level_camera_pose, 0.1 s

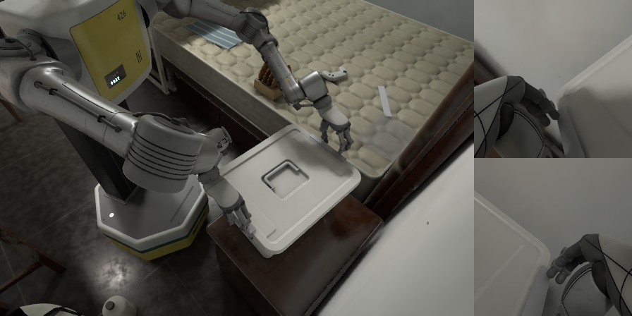R 7 768 364, 18 95 -24, 62 -30 -73, 58, tips 12 12 134, 25 86 136, 7 86 136, -11 44 71. L 359 767 650, 20 95 -24, -59 31 75, 56, tips 12 -13 134, 26 -85 135, 7 -85 135, -11 -43 71. Base. Camera 993, 1 79 61, 100 -1 0
R502692341518595476562470427058t500500500i500500500m500500500r500500500 L590692413520595476441531575056t500500500i500500500m500500500r500500500 B500500500

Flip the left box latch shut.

R506692339520595476562469428041t502511500 L589692412520595477438531572041t501495499
